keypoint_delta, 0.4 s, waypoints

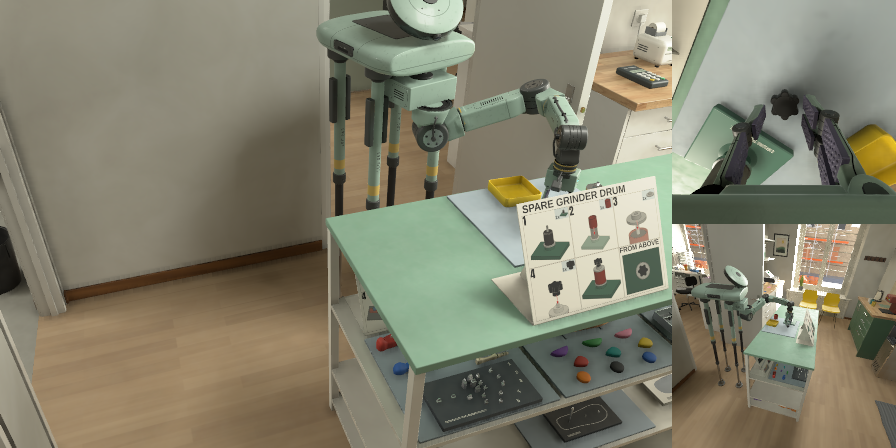R 650 947 1484, 0 100 0, -85 0 53, 47. Base. Camera 1891, 0 55 83, 100 0 0

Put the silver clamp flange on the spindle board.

R537418512496500504504500499 B500500500
